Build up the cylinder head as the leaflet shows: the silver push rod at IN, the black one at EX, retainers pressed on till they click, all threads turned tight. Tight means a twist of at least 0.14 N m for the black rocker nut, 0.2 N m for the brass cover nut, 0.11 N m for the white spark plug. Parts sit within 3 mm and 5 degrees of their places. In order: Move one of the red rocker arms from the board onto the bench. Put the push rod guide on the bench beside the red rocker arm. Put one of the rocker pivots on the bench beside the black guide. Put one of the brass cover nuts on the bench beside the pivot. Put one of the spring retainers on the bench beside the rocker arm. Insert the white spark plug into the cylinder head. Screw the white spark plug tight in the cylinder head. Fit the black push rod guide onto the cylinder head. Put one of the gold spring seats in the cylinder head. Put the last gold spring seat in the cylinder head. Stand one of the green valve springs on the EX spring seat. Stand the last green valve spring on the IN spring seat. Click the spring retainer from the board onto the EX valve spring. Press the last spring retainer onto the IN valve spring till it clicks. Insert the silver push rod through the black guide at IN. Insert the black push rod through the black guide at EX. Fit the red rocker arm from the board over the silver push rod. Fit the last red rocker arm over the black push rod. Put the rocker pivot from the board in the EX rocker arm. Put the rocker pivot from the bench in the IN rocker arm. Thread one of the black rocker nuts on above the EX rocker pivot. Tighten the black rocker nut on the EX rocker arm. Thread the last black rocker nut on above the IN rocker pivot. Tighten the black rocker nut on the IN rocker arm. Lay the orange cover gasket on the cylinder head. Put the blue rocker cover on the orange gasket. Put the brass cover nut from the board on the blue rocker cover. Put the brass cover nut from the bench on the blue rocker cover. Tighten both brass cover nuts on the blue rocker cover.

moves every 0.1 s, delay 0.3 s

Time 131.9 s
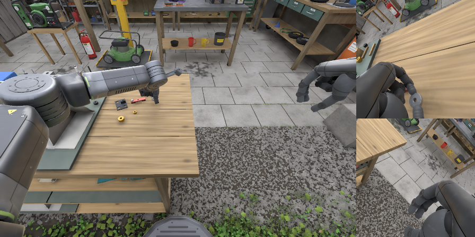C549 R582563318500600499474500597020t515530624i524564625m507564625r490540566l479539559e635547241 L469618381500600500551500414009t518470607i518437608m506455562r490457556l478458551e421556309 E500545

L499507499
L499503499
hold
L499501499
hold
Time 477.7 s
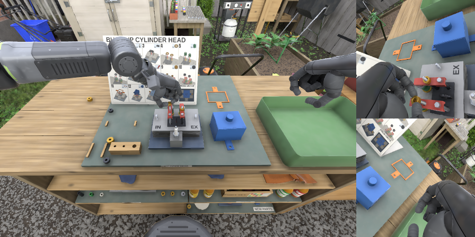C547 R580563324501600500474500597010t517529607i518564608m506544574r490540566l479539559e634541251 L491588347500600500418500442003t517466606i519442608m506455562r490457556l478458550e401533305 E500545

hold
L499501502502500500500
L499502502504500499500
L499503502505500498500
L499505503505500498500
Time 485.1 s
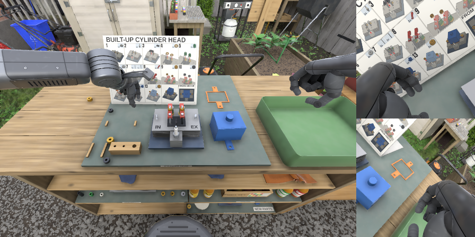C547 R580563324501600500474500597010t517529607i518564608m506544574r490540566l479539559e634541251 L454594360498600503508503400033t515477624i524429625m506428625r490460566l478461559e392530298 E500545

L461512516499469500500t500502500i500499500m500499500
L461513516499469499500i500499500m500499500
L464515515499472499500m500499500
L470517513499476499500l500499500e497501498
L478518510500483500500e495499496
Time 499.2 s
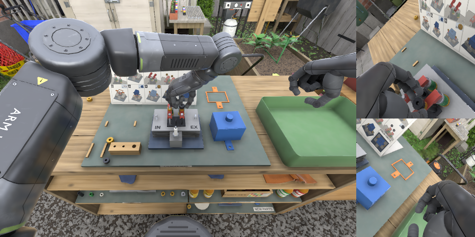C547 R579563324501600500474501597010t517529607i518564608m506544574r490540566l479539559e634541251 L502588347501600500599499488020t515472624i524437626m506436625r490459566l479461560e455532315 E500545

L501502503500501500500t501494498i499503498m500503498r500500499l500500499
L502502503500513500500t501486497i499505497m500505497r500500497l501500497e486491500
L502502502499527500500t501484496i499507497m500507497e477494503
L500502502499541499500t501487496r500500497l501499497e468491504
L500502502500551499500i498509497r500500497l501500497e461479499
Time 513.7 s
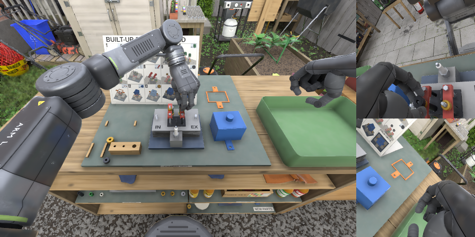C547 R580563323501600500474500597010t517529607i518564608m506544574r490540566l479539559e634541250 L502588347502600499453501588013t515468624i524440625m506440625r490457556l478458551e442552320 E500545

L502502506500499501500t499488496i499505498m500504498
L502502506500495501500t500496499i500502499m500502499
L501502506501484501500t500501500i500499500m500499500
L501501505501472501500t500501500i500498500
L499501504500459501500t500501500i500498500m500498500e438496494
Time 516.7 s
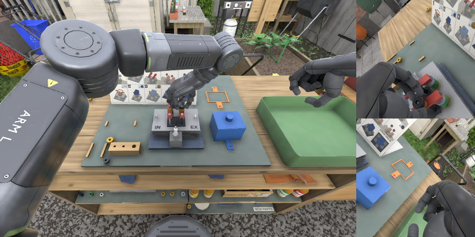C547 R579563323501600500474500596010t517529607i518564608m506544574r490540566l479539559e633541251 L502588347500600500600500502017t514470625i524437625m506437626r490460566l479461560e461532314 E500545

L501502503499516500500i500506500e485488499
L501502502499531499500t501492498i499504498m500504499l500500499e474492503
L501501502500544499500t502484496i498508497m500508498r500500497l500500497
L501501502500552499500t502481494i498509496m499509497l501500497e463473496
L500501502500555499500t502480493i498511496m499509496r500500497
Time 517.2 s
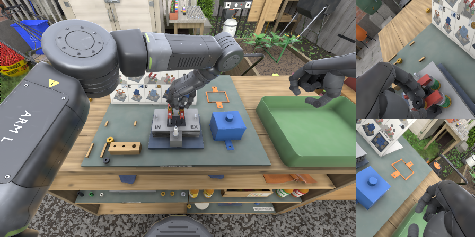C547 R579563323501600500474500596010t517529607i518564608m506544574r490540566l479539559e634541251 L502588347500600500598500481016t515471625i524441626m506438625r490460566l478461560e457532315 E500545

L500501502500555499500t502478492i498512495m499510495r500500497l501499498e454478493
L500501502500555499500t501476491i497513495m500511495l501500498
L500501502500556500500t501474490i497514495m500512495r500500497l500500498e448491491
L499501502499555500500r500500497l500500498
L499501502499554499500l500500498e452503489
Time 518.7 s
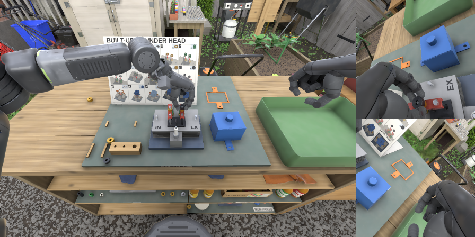C548 R580563323501600500474501597010t517529607i518564608m506544574r490540566l479539559e634541251 L503588346500600500403500476012t515469624i524442625m506440624r490458556l478458551e410544312 E500545

L500501505500555500500m499513494r500499500e537504511
L501500506500555500500e545498510
L501500506500551501500e546493507
L502500507500542501500t495474490m500511495e539491503
L501500506500524501500e516491500
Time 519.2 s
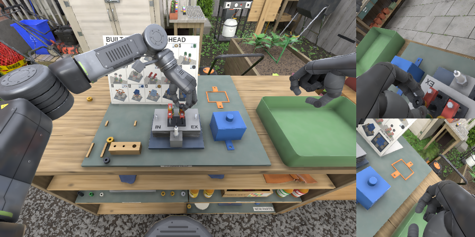C548 R580563323501600500474500597010t517529607i518564608m506544574r490540566l479539559e634541251 L502588346501600500416501555012t518468624i524441625m505441624r490457556l478458551e424552317 E500545

hold
L500501506500502501500t493474490i498517494m501508496
hold
hold
Lt492475490m500510495
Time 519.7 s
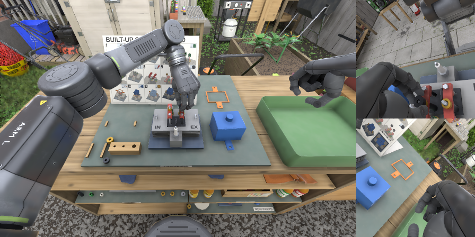C548 R579563323501600500474500596010t517529607i518564608m506544574r490540566l479539559e634541251 L502588347501600500451500587011t519468624i524439626m505443624r490457556l478458551e444551319 E500545

hold
L501500505
hold
hold
L501501505500499500500t495483494i497509497m500507497
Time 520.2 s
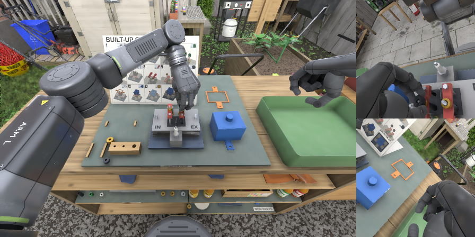C547 R580563323501600500474500596010t517529607i518564608m506544574r490540566l479539559e634541251 L502588347500600500451500587011t517468624i526441626m506441624r490457556l478458551e444551319 E500545

L501501505500498500500t499496499i499502499m500502499
Lt500501500i500499500m500499500
L501501505500498500500t500501500i500499500m500499500
L500501504500489500500t499501500i500498500m500498500
L499502504500479500500t499501500i500498500m500497500
L498503503500467500500t499504499i500493499m500494500r500501502l500501501e445497494
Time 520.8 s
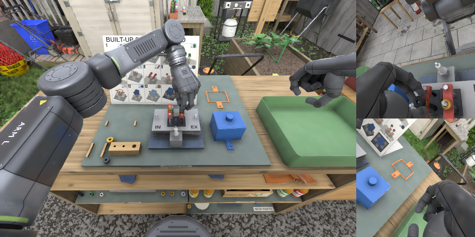C548 R580563323501600500474500596010t517529607i518564608m506544574r490540566l479539559e634541251 L502588347500600500450500586014t517470625i526439626m506440625r490457556l478458551e443551319 E500545

L498503503500459500500t499504499i499494499m500494500r500503503l501502505
L497503502499455499500t499502500i498496500m500497501r500502506l500501503e438490486
L498503502499455499500t499496500i498504500m500502500r500501508l501502507
L499502502500458499500i499504500m500504500
L500501503500463499500t499495500i500505500m500505500r500500504
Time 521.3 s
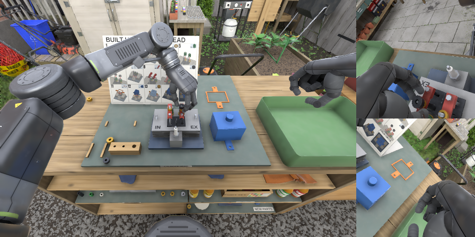C547 R580563323501600500474500596010t517529607i518564608m506544574r490540566l479539559e634541251 L502589346499600500413499549026t516474624i525433625m506434625r490459559l478460554e422552317 E500545

L500500503500478499500t500496500i500504500m500499500
Lt500496500i500505500m500499500
Lt500496500i500505500
L499501504500503500500t500497499i499502499m500503499e494487496
L499501504500515500500t501488496i498506497m500507497r500500498l500499498
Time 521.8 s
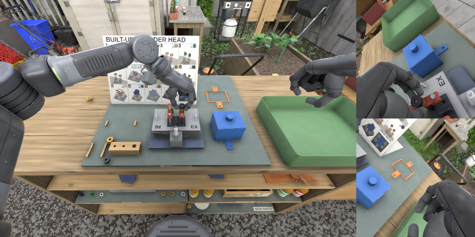C547 R580563323501600500474500596010t517529607i518564608m506544574r490540566l479539559e634541251 L502589346500600500400500493017t515469624i524438625m506435626r490460566l479461560e411548313 E500545

L499502505500529501500t502480492i498510496m500511496r500500497l501500497
L500502506500543501500t502475490i498514495m499513495r500500497l501500497
L500501507500551500500t500476490r500500497l501500497e538502512
L501501507500552500500i497515494r500500497e543496510
L502500507500545500500t494478491i497514495r500500497l500500498e539492506
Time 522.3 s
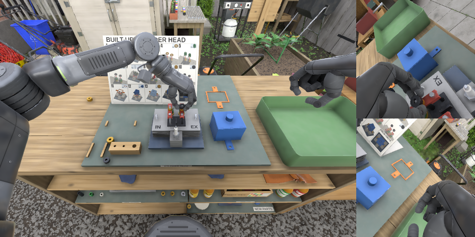C547 R580563324501600500474500597010t517529607i518564608m506544574r490540566l479539559e634541251 L502589346500600500401500513013t517466624i524439625m506436625r490460564l479461558e415550315 E500545

L502500507500528500500t491480491r500500497l500500498
hold
Lt489481491i497512495m501511495r500499497l500499498
hold
Lt494486494i498509496m501509496
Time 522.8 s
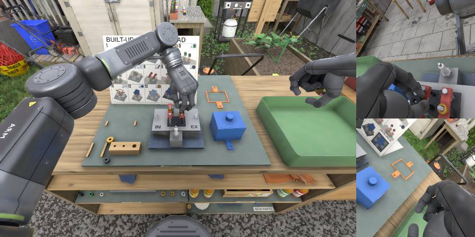C547 R580563324501600500474500597010t517529607i518564608m506544574r490540566l479539559e634541251 L501589347500600499439501579006t524462623i524442625m505438624r490460560l479461554e438552320 E500545

L503500507500497500500t497495498i499503499m500503499r500501501l500500501
L502500507500495500500t501500500i500499500m499500500l500501501
L502500506501496500500t500501500i500499500m499499500
L502500506501498500500t499501500i500499500m500498500
L502497506t499502500i500499500m500498500
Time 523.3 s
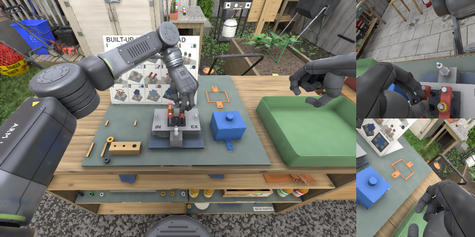C547 R580563324501600500474500596010t517529607i518564608m506544574r490540566l479539559e634541251 L502589347500600499438501579009t524463623i525440625m505437625r490460558l478460553e438552320 E500545

L501493506t499504500i500497500m500496500
L501484505i499498499m500498500
L498477504500499500500t499502500
L491477499500496500500t496507501i499494500m501497500r500500503l500500503
L481484493500493501500t494508501r500500504e456487493
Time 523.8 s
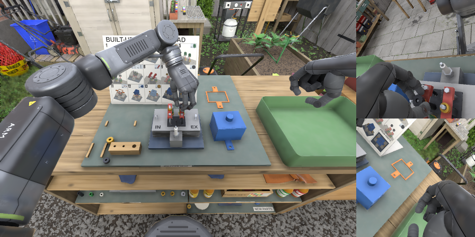C548 R580563323501600500474500597010t517529607i518564608m506544574r490540566l479539559e634541251 L502587347500600500436500577017t524467623i525435625m505433625r490460559l478461553e437550319 E500545

L468497485499488500500t494507501m501497500r500500503e435493487
L459511479499484500500t495504500r500500502l501500502e423501480
L453519475499482500500t497502500r500500502e417506470
L451523474499482500500r500500502l500500502e420507462
L451522474499482499500r500500502l500500502e427506456
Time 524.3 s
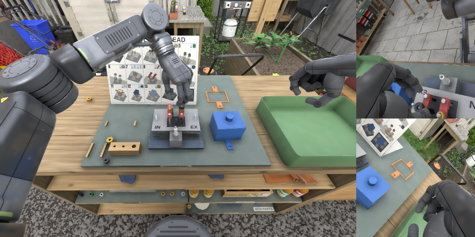C547 R579563323501600500474500596010t517529607i518564608m506544574r490540566l479539559e634541251 L492580342500600500427500568030t518475624i524430625m506430625r490460562l478461556e417548315 E500545

L451523473499482500500e430506448
L451523473500481500500r500499501e438505443
L452523474500482500500r500499501l500500501e442504436
L451523474499482500500e448502430
L451523474499482500500
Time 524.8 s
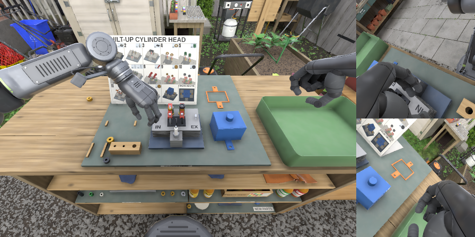C548 R580562323501600500474500596010t517529607i518564608m506544574r490540566l479539559e634541251 L469589328500600500410500543032t516477624i524430625m506429625r491460565l479461559e389553300 E500545

L456522477500483500500
L463524480499486500500
L473523487499490500500
L483521493500494500500
L491516498
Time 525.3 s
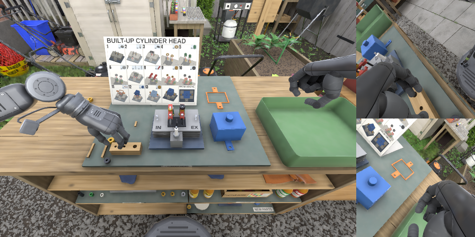C547 R580563324501600500474500596010t517529607i518564608m506544574r490540566l479539559e635542251 L443603313500600500400500508032t516477624i524430625m506429625r491460566l478461560e366557266 E500545

L496511501
L498506503
hold
hold
hold
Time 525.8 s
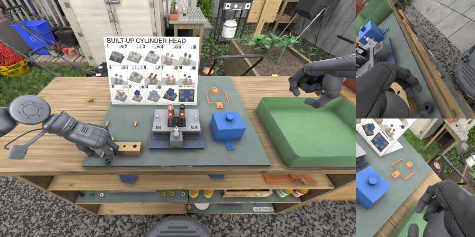C547 R580563324501600500474500597010t517529607i518564608m506544574r490540566l479539559e634542251 L437611309500600500400500500032t516477624i524430625m506429625r491460566l478461560e364558260 E500545

hold
hold
L498501503
L497501503
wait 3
L499507502
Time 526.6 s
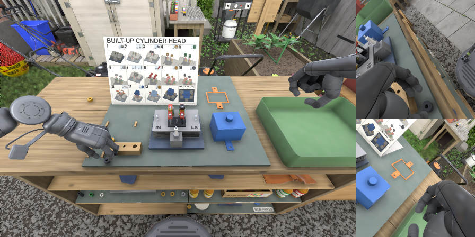C547 R580563324501600500474500597010t517529607i518564608m506544574r490540566l479539559e634542251 L437611309500600500400500500032t516477624i524430625m506429625r491460566l478461560e364558259 E500545

L498512502
L498516502
L498516502
L499514502
L498510502
L498506502
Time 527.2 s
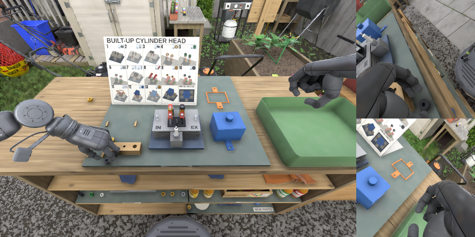C547 R580563324501600500474500597010t517529607i518564608m506544574r490540566l479539559e634542251 L436615309500600500400500500032t516477624i524430625m506429625r491460566l478461560e364559260 E500545

hold
hold
Lt499498500i500502500m500502500
Lt499496500i500504500m500504500
Li500504500m500504500
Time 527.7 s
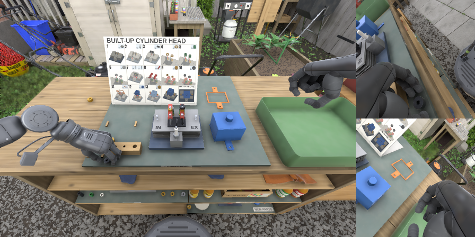C547 R580563324501600500474500597010t517529607i518564608m506544574r490540566l479539559e634542251 L436618309500600500400500500032t516477624i524430625m506429625r491460566l478461560e364560260 E500545

Lt500497500i500504500m500504500
Lt500497500i500504500m500504500
Lt500497500i500504500m500504500
Lt500497500i500504500m500504500
Lt500497500i500504500m501504500
Lt500501500i500505500m501505500
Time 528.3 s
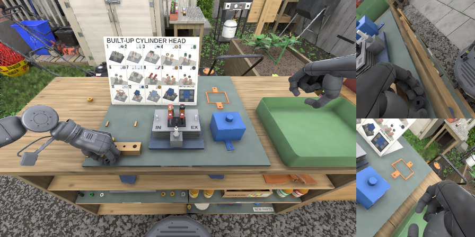C547 R580563324501600500474500597010t517529607i518564608m506544574r490540566l479539559e634542251 L436618309500600500400500500021t515472624i524436625m506436625r491460566l478461560e364560260 E500545

Lt500499500i499501500m500501500
Lt501492498i499502499m499502498r500500499l501500499
Lt501485496i499503498m499503497r500500497l501500497
Lt501485496i499505498m500505498
L498501502i499507498m500506498r499500497l501500497
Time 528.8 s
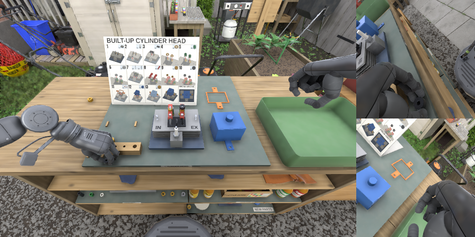C547 R580563324501600500474500597010t517529607i518564608m506544574r490540566l479539559e634542251 L436618309500600500400500500017t515472624i524440626m506439626r491460566l478461560e364560260 E500545

L499500502r499500497l501500498
Ll500500498
Lr500500497l500500498
hold
Lr500499497l500499498
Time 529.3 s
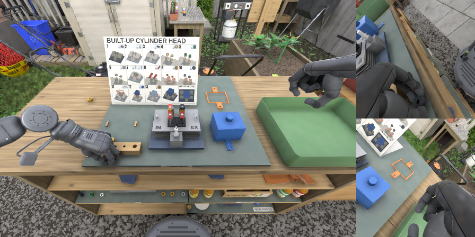C547 R580563324501600500474500597010t517529607i518564608m506544574r490540566l479539559e634542251 L437618309500600500400500500014t515468624i524439625m506439625r490460561l479461556e364560260 E500545

L498501502
L498498502
L498494502r500499498l500499498
L498485502
L499476502499499500500
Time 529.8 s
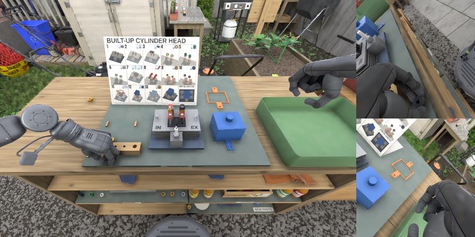C547 R580563324501600500474500597010t517529607i518564608m506544574r490540566l479539559e634542251 L437617309500600500400500500014t515468624i524439625m506439625r490459558l478460553e364559260 E500545

L502471504499494500500r500498499
L506471507500488500500
L513475512500478500500
L519481516500469500500
L522487518500464500500
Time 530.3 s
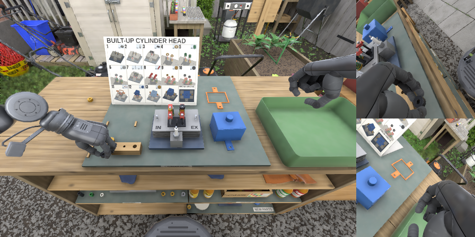C547 R580563324501600500474500597010t517529607i518564608m506544574r490540566l479539559e634542251 L438605310500600500400500492014t515468624i524439625m506439625r490457556l478459551e364557259 E500545

L523489519500462500500e499491501
L523490518499462499500
L523490518500463499500
L523490519500462500500
L524489520500459500500
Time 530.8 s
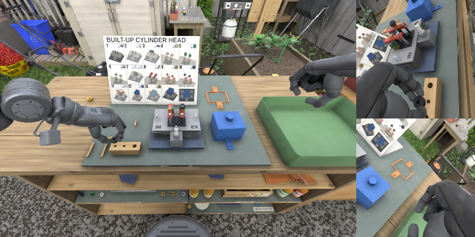C548 R580562324501600500474501597010t517529607i518564608m506544574r490540566l479539559e634541251 L450595318499600499424499435014t515468624i524439625m506439625r490457556l478459551e366553266 E500545

L526488521501457499500
L527488521501456499500
L527488522500456500500
L529488522499455500500e565465550
L529489521499455500500e569451537
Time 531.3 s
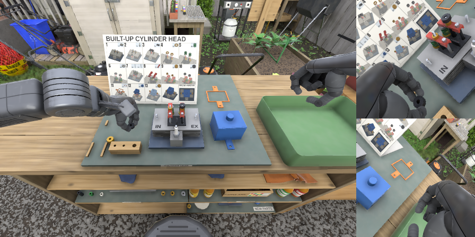C548 R580562323501600500474500597010t517529607i518564608m506544574r490540566l479539559e634541251 L463589327500600500488500401014t515468624i524439625m506439625r490457556l478459551e382548292 E500545

L528489520500455501500e570440524
L528489520500455501500e573441513
L528488521500455501500e573443502
L528489520500456500500t499488497l500499500e571451494
L526493519500461500500e564462489
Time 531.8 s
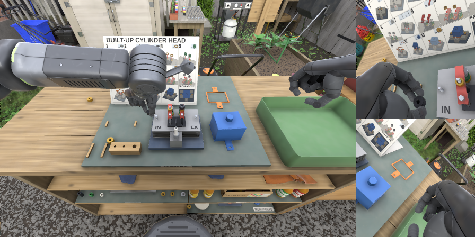C547 R580563324501600500474501597010t517529607i518564608m506544574r490540566l479539559e634541251 L476584337500600500558500419014t515468624i524439625m506439625r490457556l478459551e409533309 E500545

L523499517500467499500e553478491
L516506513500477499500e533491495
L508511509500487499500
L503511506500494499500
L501508504t502488496
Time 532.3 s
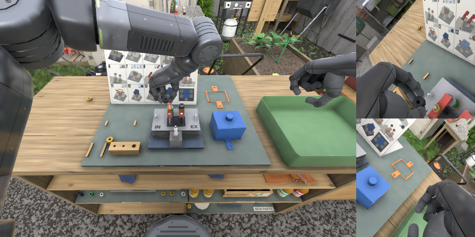C547 R579562323501600500474500597010t517529607i518564608m506544574r490540566l479539559e633541251 L489579345500600500597500475014t514469624i524440625m506439625r490457556l478458551e444516310 E500545

L501505502
hold
hold
hold
L501502503501500501500
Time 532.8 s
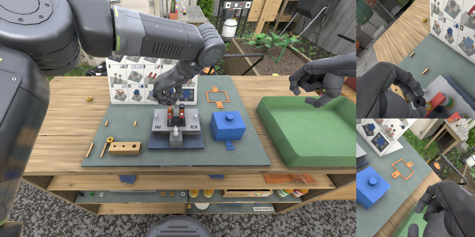C547 R579563323501600500474500596010t517529607i518564608m506544574r490540566l479539559e634541251 L491583346500600500599500483014t515468624i524439625m506439625r490457556l478458551e449519311 E500545

L502504503
L502506503501500501500
L501507503e496495498
L501508502
L500508502500500500500
L500507503
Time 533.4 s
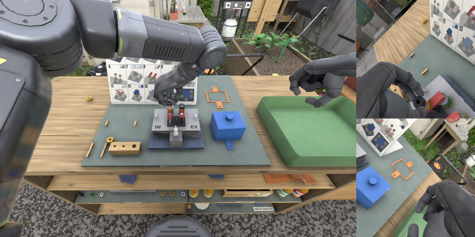C547 R580563324501600500474500596010t517529607i518564608m506544574r490540566l479539559e634541251 L491585347498600502599502483014t515468624i524439625m506439625r490457556l478458551e450521312 E500545

L501506503
hold
hold
L500502502500515500500t501487496i499507497m500507497
L500502502500531500500t501486495i499508497
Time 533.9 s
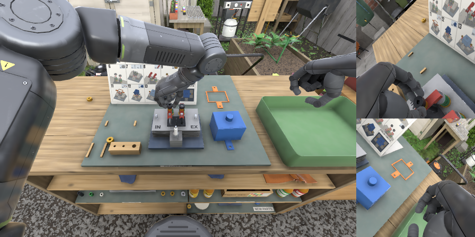C547 R580563323501600500474500596010t517529607i518564608m506544574r490540566l479539559e634541251 L491587347498600502599502483014t515468624i524440625m506439625r490457556l478458551e450522313 E500545

L499502502500543499500t501485495
L499502502500552499500e458477488
L499502502500556499500
L499502502499555499500e449489486
L500502503499556499500
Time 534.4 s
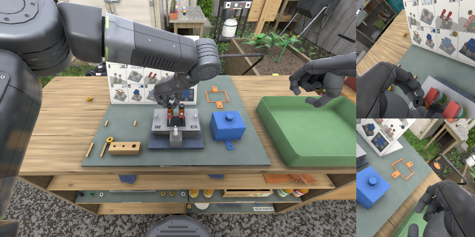C547 R579563324501600500474500596010t517529607i518564608m506544574r490540566l479539559e634541251 L491587347499600503585503448013t515468624i524440625m506439625r490457556l478458551e442519312 E500545

L500502503500555499500e446501483
L500502502500555499500
L500502502500553500500e457504482
L500502503500547499500
L500501503499541499500e475505488
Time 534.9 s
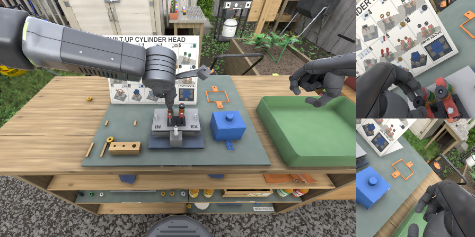C548 R580562324501600500474500596010t517529607i518564608m506544574r490540566l479539559e634541251 L491587347502600502490502401013t516468624i525440625m506440625r490457556l478458551e411521306 E500545

L500501503499537499500
L500501504500536500500e485511495
L500502504500536500500e489513498
L500502504500535500500
L500502504500538500500
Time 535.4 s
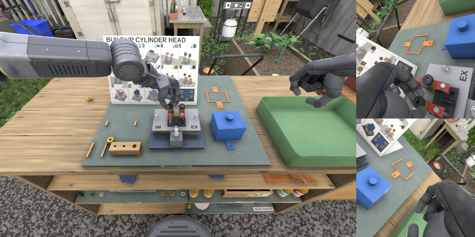C547 R580563324501600500474500596010t517529607i518564608m506544574r490540566l479539559e634542251 L492588347503600499423502437013t515468624i524441625m506439625r490457556l478458551e401530304 E500545

L499502504500544500500
L500502504500549500500e520516514
L500502504500554500500e531508516
L500502505500556501500e540503516
L501502506500556501500e546500514
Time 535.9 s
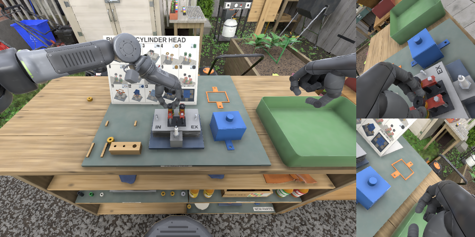C547 R580563324501600500474500597010t517529607i518564608m506544574r490540566l479539559e634541251 L492588347503600498400503503013t515469624i524441625m506440624r490457556l478458551e408545311 E500545

L501502507500555501500e548496510
L501502507501551501500e544492506
L501502507501541501500e531491502
L501502507500522501500e509491499
Lt498485495m500505498
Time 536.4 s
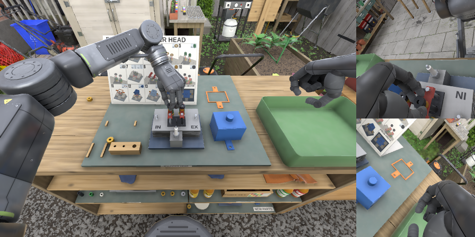C548 R580563323501600500474500597010t517529607i518564608m506544574r490540566l479539559e634541251 L492588347501600497440503580013t516468624i525440625m506440624r490457556l478458551e431548319 E500545

hold
hold
L501502507500499502500t499491498i498505499m500504499
L501502507500495502500t500499500i500501500m500501500
L500501506500484501500t500501500i500499500m500499500
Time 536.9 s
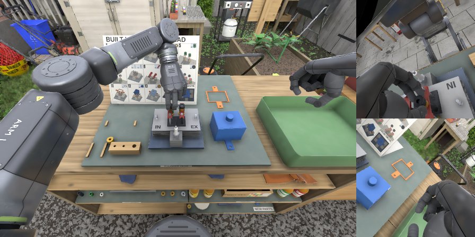C548 R580562323501600500474500596010t517529607i518564608m506544574r490540566l479539559e634541251 L492587347500600497473503596013t516468624i525439625m506440625r490457556l478458551e443548319 E500545

L500502506499471501500t500501500i500499500
L498501505498457500500t500502500i500498500m500498500e434494491
L497501504498447500500t501502500i500498500m500497500e423491484
L497500502498443500500e421489477
L498501501498442500500t500500499i500499499
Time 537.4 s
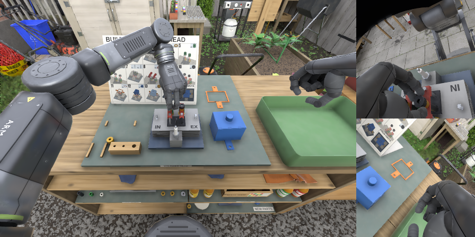C548 R580563323501600500474500597010t517529607i518564608m506544574r490540566l479539559e634541251 L492588347500600496446503584017t516470624i525437626m506439625r490457556l478458551e431549319 E500545

L499501502498446500500t499500500i500498500m500498500r500501502l500501501e442475471
L499500502499450500500t499501500i499498500m500498500l500500503
L499501502499455501500m500498500r500502506l500501504
L500501503499460501500i499499500r500501503l501502506e482454477
L500500504499463500500t499501500r500501506e493446478
